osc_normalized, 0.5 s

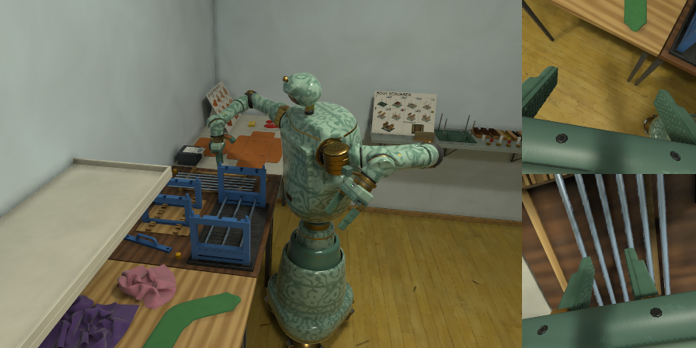R 372 -381 133, -6 4 -100, 48 88 1, 36. L 243 526 343, 63 0 -78, -18 -97 -15, 110. Base. Camera 815 1396 1004, -31 -83 -46, -94 34 2

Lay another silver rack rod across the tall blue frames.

[0.038, -0.342, -0.363, -0.044, -0.081, 0.001, 0.35, 0.000, 0.000, 0.000, 0.000, 0.000, 0.000, -1.00, 0.000, 0.000, 0.000]
